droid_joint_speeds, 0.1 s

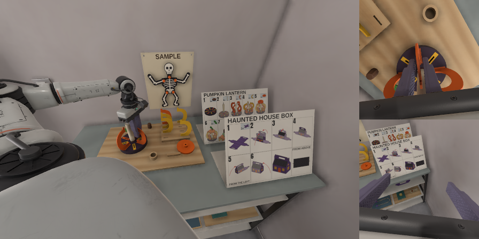R joints 78 105 -15 112 -47 88 7, 311 -352 512, 69 45 -57, 48 -87 -12, 128. L joints 74 106 -79 107 -87 85 -61, 286 556 110, 0 0 -100, -89 -46 0, 18. Torso joints 401. Base. Head 47 36. Camera 129 65 536, 55 60 -58, 74 -68 0

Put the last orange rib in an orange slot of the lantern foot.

[-0.02, -0.01, 0.02, 0.00, -0.01, 0.00, 0.01, 0.00, 0.01, 0.00, 0.04, -0.01, 0.02, 0.05, -0.01, 0.86, 0.000, 0.000, 0.000, 0.00, 0.00, 0.00]
